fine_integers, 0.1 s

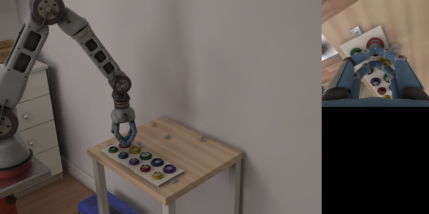R 714 -162 845, 1 0 -100, 92 -39 1, 0, tips 19 -6 145, 18 7 145, -18 5 145, -18 -5 145. Base. Camera -123 -1353 1634, 60 69 -41, 74 -67 -5
71391,-16186,84504,26120,17389,99,0,1885,-639,14523,1842,670,14536,-1842,462,14502,-1842,-466,14479,0,0,0

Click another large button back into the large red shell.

71385,-16183,84421,26116,17378,83,0,1896,1946,12951,1842,-2930,12136,-1842,-2938,12102,-1842,2834,12179,-23,-1,0
